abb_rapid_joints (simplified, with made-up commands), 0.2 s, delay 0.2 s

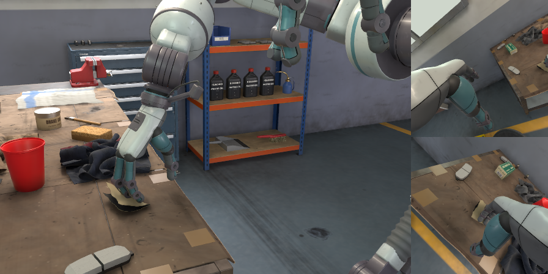R joints -31 134 45 107 84 -47 52, 730 -221 891, -26 -4 -97, 95 16 -26, 69, tips 22 13 153, 30 102 154, 6 103 155. L joints 113 45 -43 120 68 -114 57, 651 187 1226, 0 0 -100, -100 0 0, 119, tips 22 14 152, 30 -130 154, 6 -130 154. Torso joints 385. Camera 985 520 1272, -43 -84 -33, -89 46 0
T_ROB_R: MoveAbsJ [-30.9,134.1,45.5,107.4,84.1,-47.4,52.0], v10, fine, tool0;
T_ROB_R: g_MoveTo 68.7;
T_ROB_R: Set_thumb [21.7,13.2,153.4];
T_ROB_R: Set_index [30.1,102.2,154.5];
T_ROB_R: Set_middle [6.0,102.6,154.7];
T_ROB_L: MoveAbsJ [113.0,45.1,-42.7,119.9,68.0,-113.9,57.0], v10, fine, tool0;
T_ROB_L: g_MoveTo 119.0;
T_ROB_L: Set_thumb [21.5,13.6,151.9];
T_ROB_L: Set_index [29.9,-129.6,153.6];
T_ROB_L: Set_middle [5.8,-130.1,154.5];
Set_torso [385.1];

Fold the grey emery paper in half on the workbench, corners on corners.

T_ROB_R: MoveAbsJ [-30.3,132.4,46.7,106.4,87.3,-49.8,47.6], v100, fine, tool0;
T_ROB_R: g_MoveTo 69.9;
T_ROB_R: Set_thumb [21.6,13.4,153.4];
T_ROB_R: Set_index [29.7,102.9,155.1];
T_ROB_R: Set_middle [6.3,104.2,155.0];
T_ROB_L: MoveAbsJ [112.7,45.1,-42.8,119.9,67.9,-113.8,57.0], v20, fine, tool0;
Set_torso [387.1];
